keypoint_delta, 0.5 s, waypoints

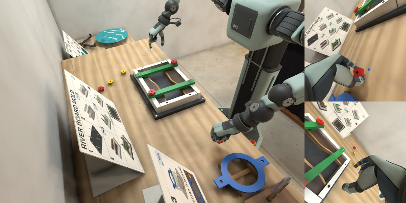R -14 507 969, -1 100 -1, -93 -1 -37, 38, tips 13 5 104, 13 74 105, 5 37 62, -8 33 55. L 213 637 435, 0 100 0, 99 0 -13, 14, tips 13 -20 105, 12 -57 105, 5 -37 54, -8 -34 48. Base. Camera 681, -5 69 72, 100 7 0

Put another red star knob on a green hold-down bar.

R500500500505500502496500499t500500500i499500500m500500500r500500500 L482447593486500506514500496t501486497i502513497m500500499r500499499 B500500500
